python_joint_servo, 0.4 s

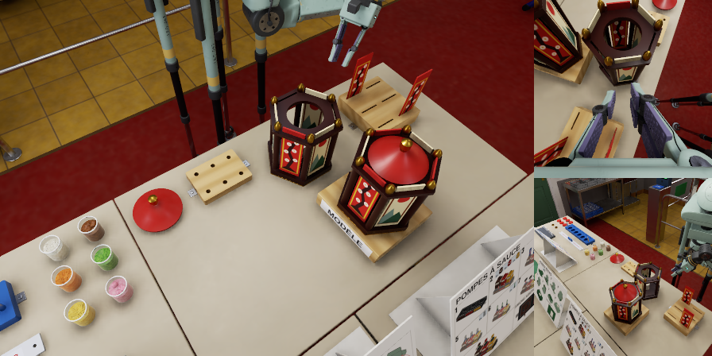R joints -59 85 43 123 57 100 10, 554 -72 263, 3 -53 -85, -100 -7 1, 24. Torso joints 609. Base. Camera 893 -842 902, -33 44 -84, 78 62 2
arm.servo_j([-1.027, 1.486, 0.748, 2.147, 0.987, 1.743, 0.180])
arm.gripper.move(0.024)
torso.move(0.609)
base.move(0.000, 0.000, 0.000)

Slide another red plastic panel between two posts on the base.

arm.servo_j([-1.226, 1.569, 0.905, 1.923, 0.823, 1.833, 0.790])
torso.move(0.611)
